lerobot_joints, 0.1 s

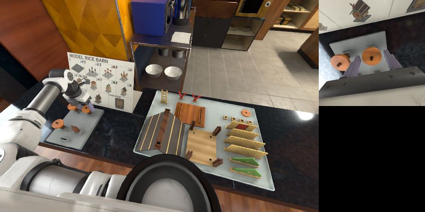R joints -93 89 94 80 90 85 17, 603 475 84, 1 1 -100, -8 -100 -1, 66. Torso joints 659. Base. Head 8 52. Camera 244 10 644, 61 9 -79, 14 -99 0
{"j1.pos": -92.6, "j2.pos": 89.4, "j3.pos": 94.1, "j4.pos": 80.0, "j5.pos": 90.1, "j6.pos": 85.4, "j7.pos": 17.0, "grip.pos": 60, "t1.pos": 659.5, "forward.pos": 0.0, "left.pos": 0.0, "turn_left.pos": 0.0, "pan.pos": 8.0, "tilt.pos": 52.1}

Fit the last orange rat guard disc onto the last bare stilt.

{"j1.pos": -92.8, "j2.pos": 90.4, "j3.pos": 93.3, "j4.pos": 80.4, "j5.pos": 89.3, "j6.pos": 86.2, "j7.pos": 16.8, "grip.pos": 60, "t1.pos": 659.6, "forward.pos": -0.2, "left.pos": 0.2, "turn_left.pos": 0.0, "pan.pos": 8.0, "tilt.pos": 52.1}
